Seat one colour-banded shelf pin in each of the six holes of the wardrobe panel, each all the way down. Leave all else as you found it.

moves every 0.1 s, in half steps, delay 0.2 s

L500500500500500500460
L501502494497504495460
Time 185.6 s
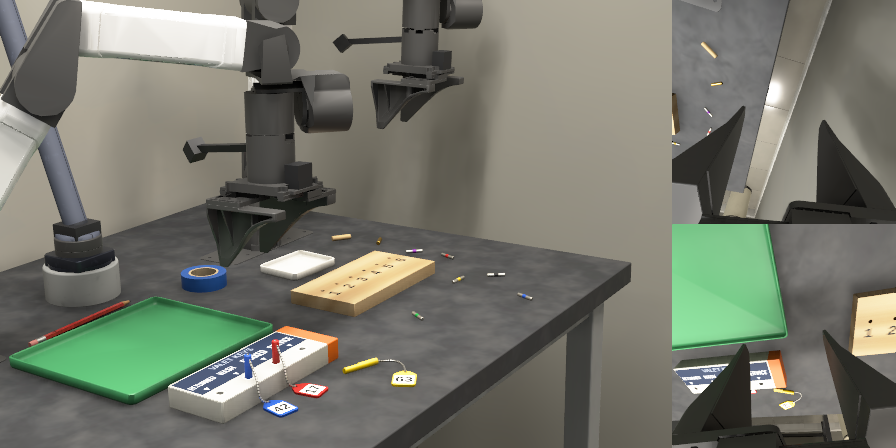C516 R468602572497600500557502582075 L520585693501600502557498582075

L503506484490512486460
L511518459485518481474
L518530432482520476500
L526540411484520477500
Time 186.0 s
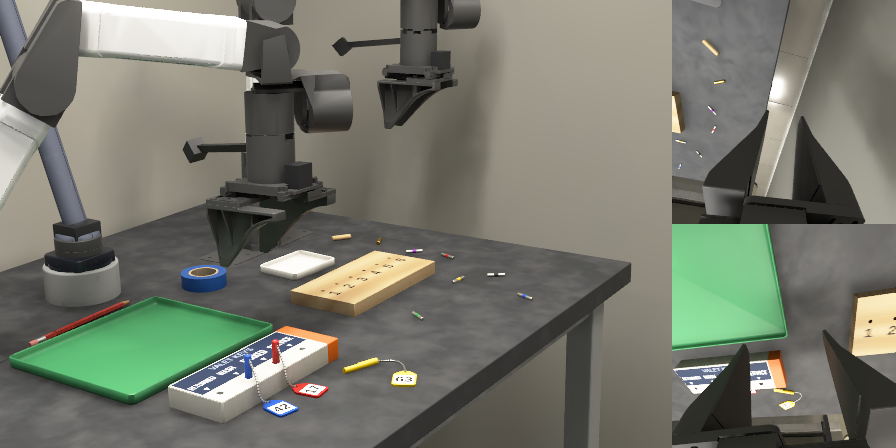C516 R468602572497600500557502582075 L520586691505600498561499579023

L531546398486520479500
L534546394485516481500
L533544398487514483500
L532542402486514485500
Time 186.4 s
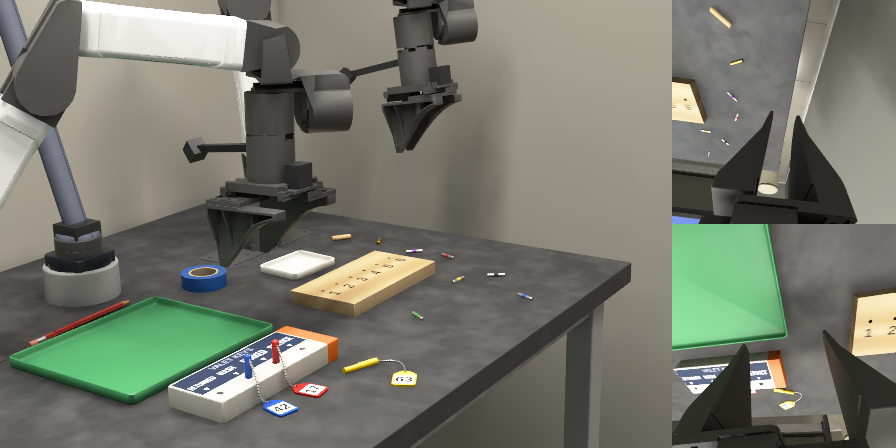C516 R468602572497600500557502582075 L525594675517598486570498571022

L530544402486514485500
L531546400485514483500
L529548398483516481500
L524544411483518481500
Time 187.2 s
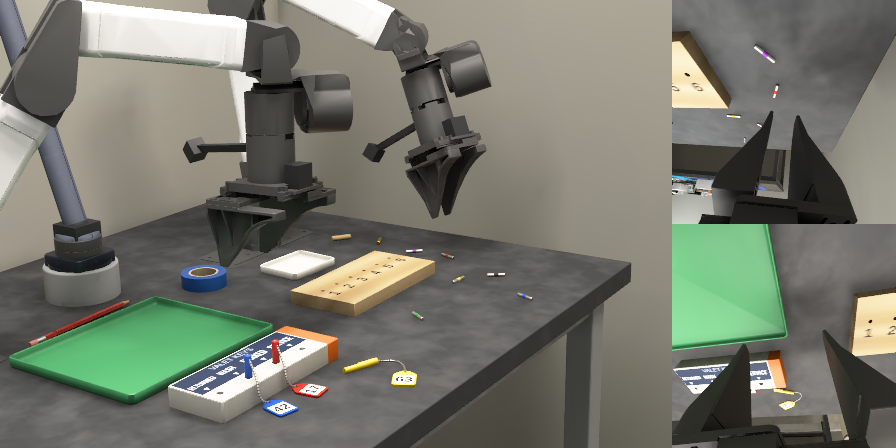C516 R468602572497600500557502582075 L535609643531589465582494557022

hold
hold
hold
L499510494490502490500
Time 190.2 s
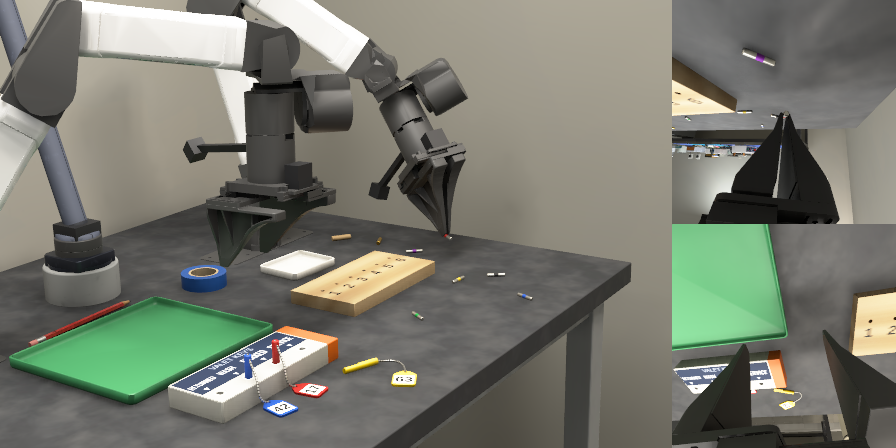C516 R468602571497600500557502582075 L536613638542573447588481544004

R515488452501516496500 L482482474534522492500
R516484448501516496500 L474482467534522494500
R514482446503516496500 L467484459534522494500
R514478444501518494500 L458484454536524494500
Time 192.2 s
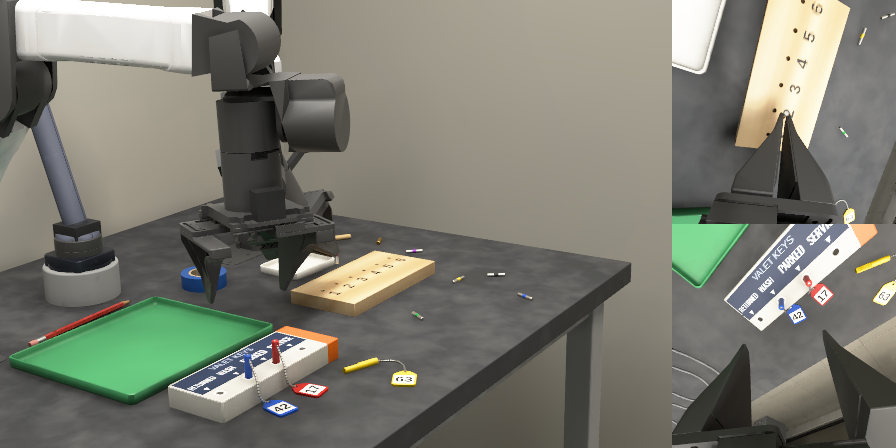C516 R474595517503600500592497538075 L493611596537592515581476447004

R479472437499520492500 L491508492534524494500
R477472439499518494500 L498508498529522495500
R476474443499518494500 L508512503523512496500
R475474447497518493500 L513514506517504497500
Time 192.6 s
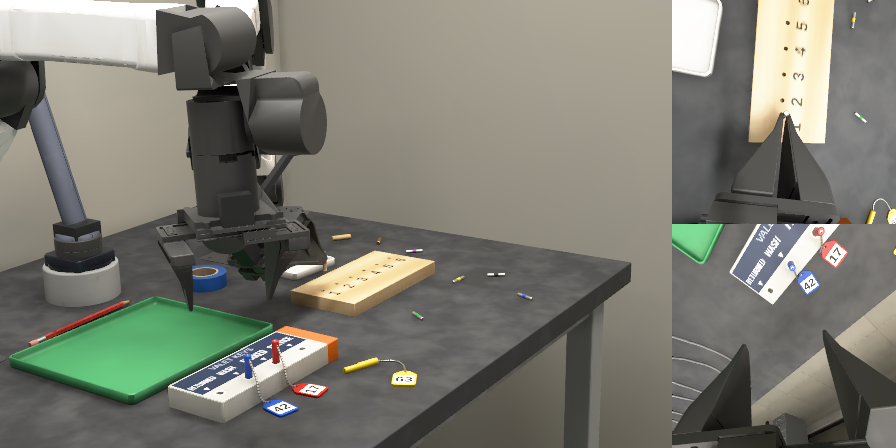C516 R470593504506600499597495524075 L488612593544585530571488430004

R477476449497516493500 L509512504511500498500
R476476451499516494500 L509508504509500498500
R476478455499516494500 L510506502
R475476459497514493500
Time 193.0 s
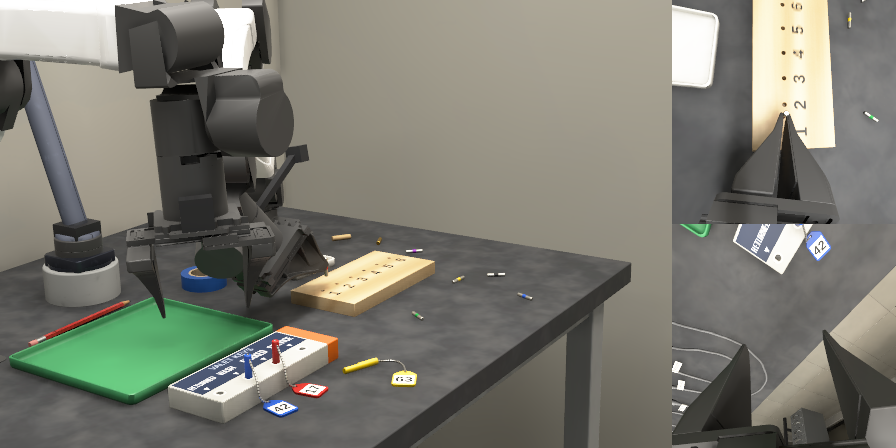C516 R466591493507600497599494513075 L489615594546581537568495427004

R478476465497512493500
R481480470497512495500 L506500499502500498500
R487484479499508496500
hold
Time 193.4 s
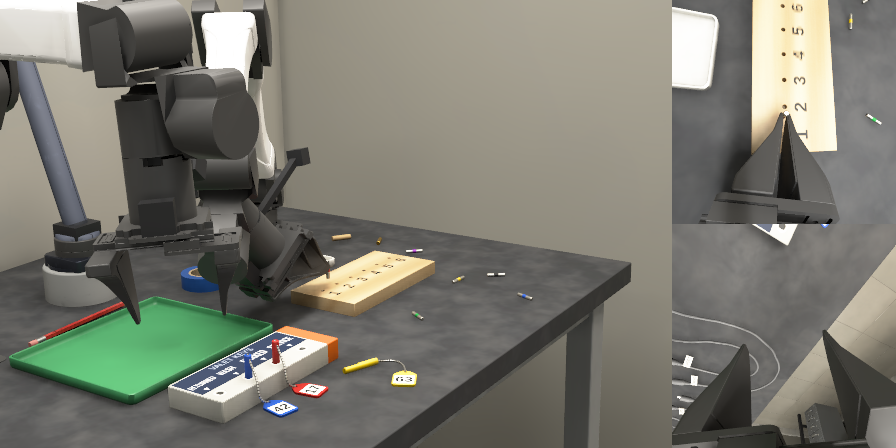C516 R462589486508600496600492504075 L489616594546580538568496427004

L504500499
hold
L506502499504500499500
L512506502506498499500
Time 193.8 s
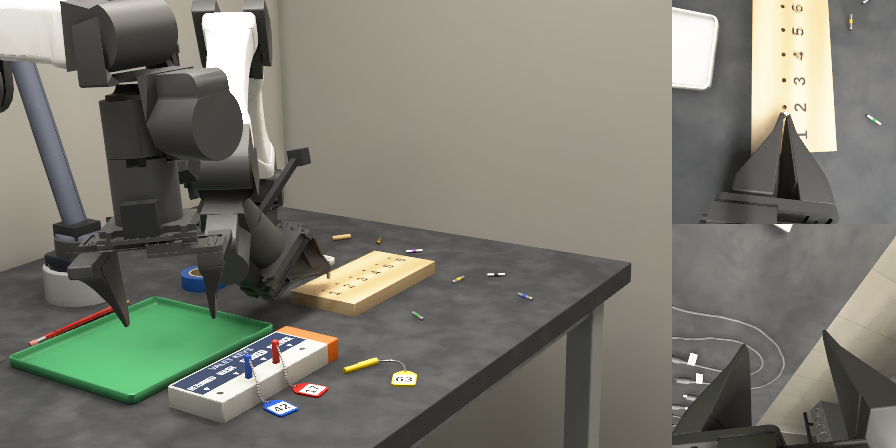C516 R460589483508600496600492500075 L490616594546580538568496427004

L517510505508496499500
L517510507508496499500
L513508504506496499500
L508506501
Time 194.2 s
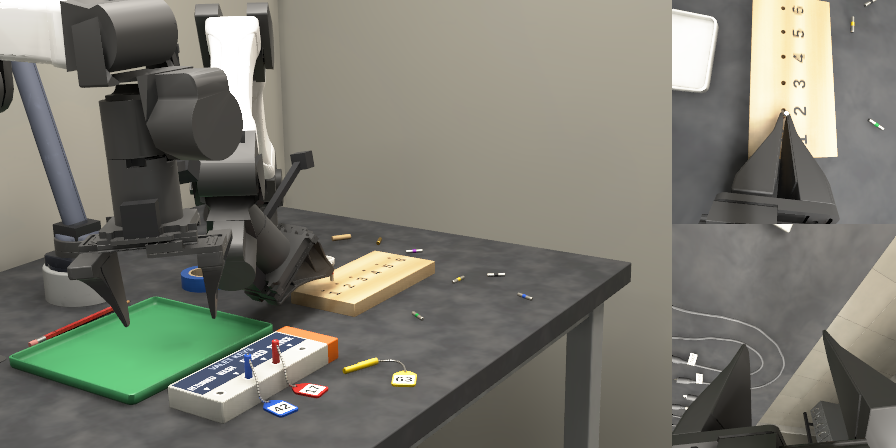C516 R460589483508600496600492500075 L491617595545579541570498428004

L506504501504500499500
L506506501504500499500
L506506501506500499500
L506510501
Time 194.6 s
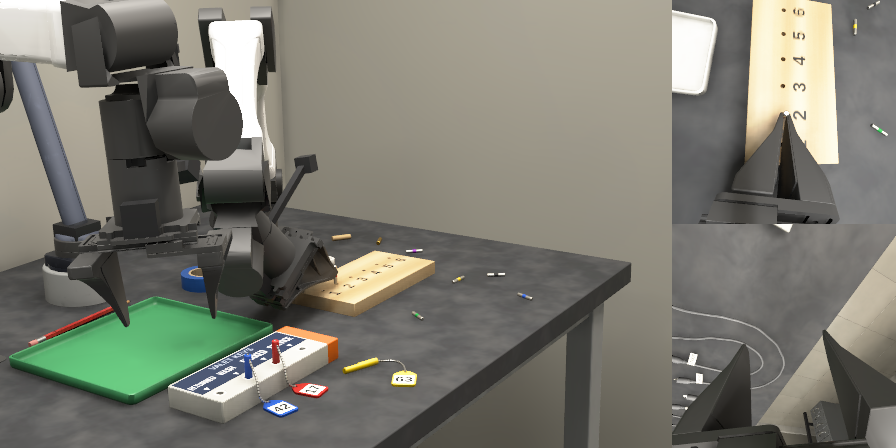C516 R460589483508600496600492500075 L492618596545578543571499429004

L506516503
L502518500499498504500
L498520498497498508500
L498526500498498510500
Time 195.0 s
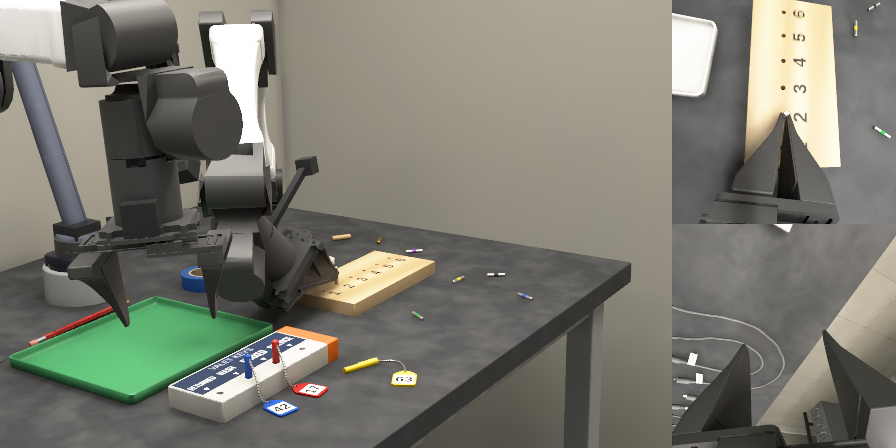C516 R460589483508600496600492500075 L492619596545578545571500429004

L498532502
L498530502501498506500
hold
hold
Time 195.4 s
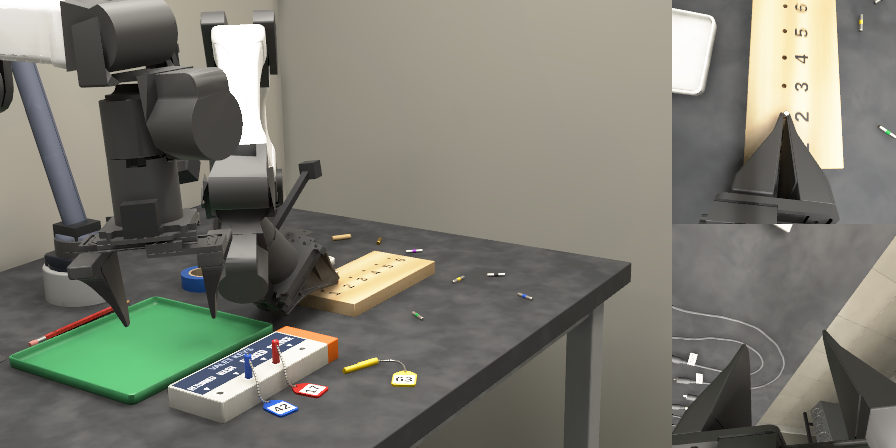C516 R460589483508600496600492500075 L492621596542579544571502429004

L500530498499498504500
L501532494497498504500
L499534492495498503500
L499536492495498505500
L499538492
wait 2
L498526500499498504512
L499512504501496504500
L500494500493490505500
L501476492481482505500
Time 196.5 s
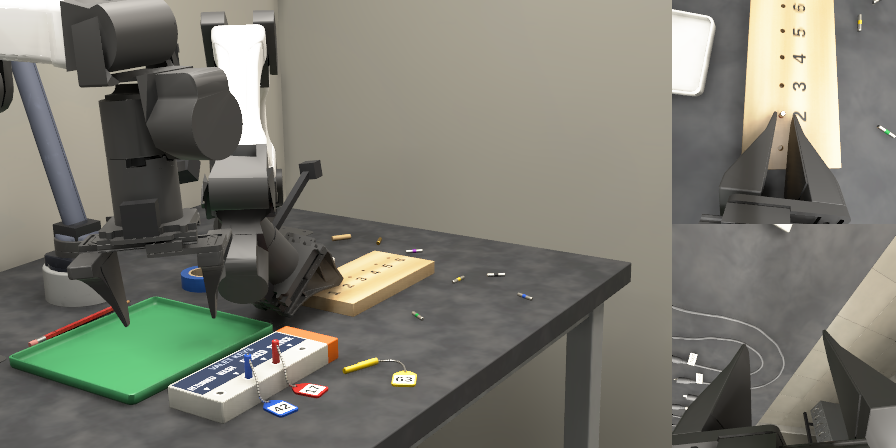C516 R460589483508600495600492500075 L492620596543579544571501429016

L505462483468476506500
L508454477460472505506
L513454476460472505500
L516460477462472505500
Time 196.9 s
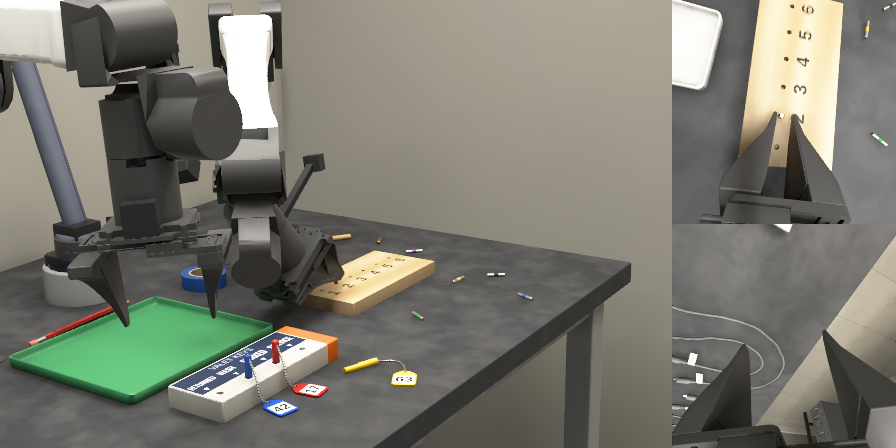C516 R460589483508600495600492500075 L493617595536584541578497437022

L520464477462472505500
L525466474462470505500
L530468471462472505500
L534470468462472505500
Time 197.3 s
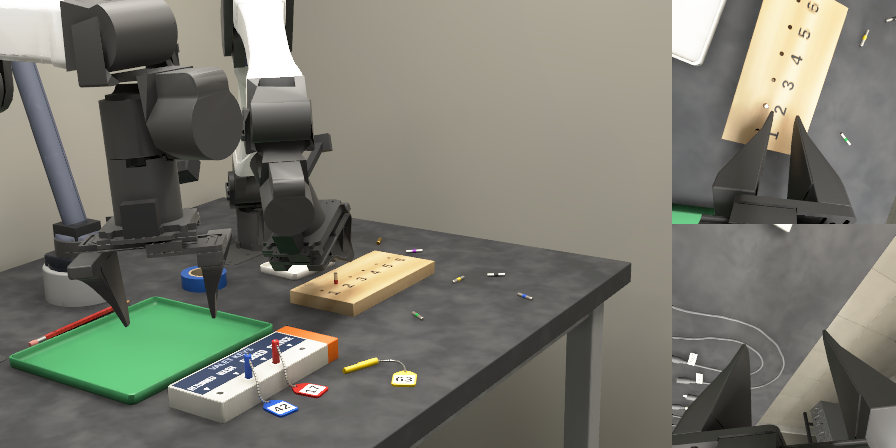C516 R460589483508600495600492500075 L497611592528592528587488453022

L536474468462472505500
L541478467462472505500
L541482467463472503500
L541484467465472504500
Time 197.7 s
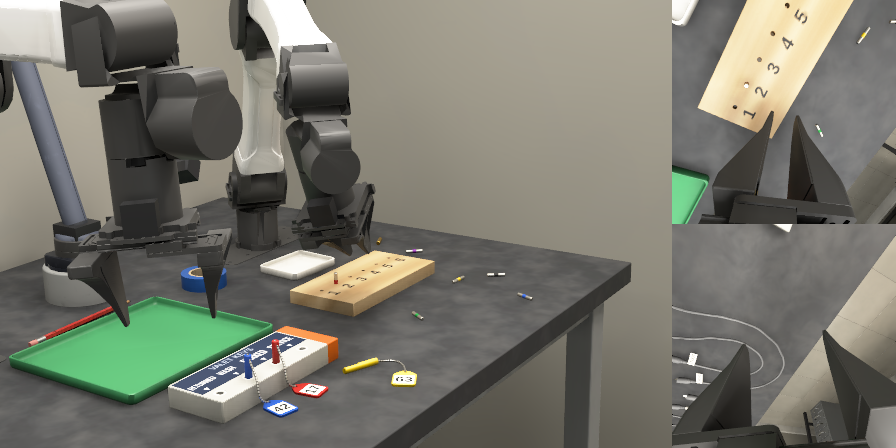C516 R460589483508600495600492500075 L503607588520597513594484471022

L536490472467472504500
L533496474466472506500
L533498476464472506500
L530504479465472504500
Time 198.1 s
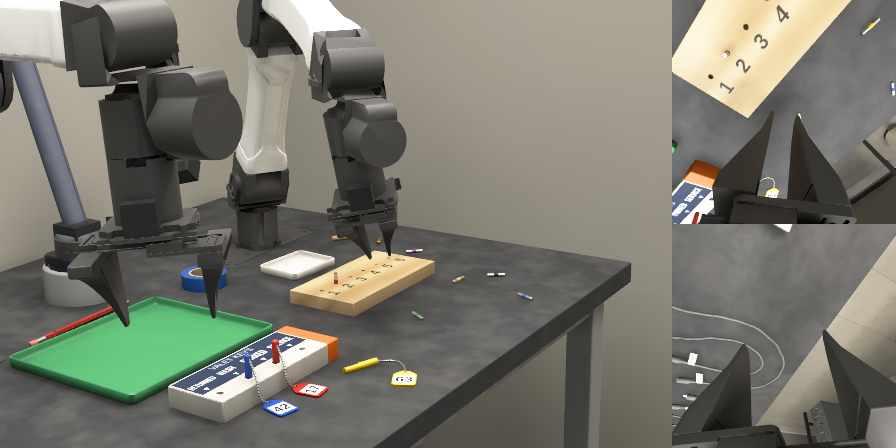C516 R460589483508600495600492500075 L509607583516599498598484491022

L527508485467472504500
L525512486468472506500
L521512487468472506500
L516512491466474506500
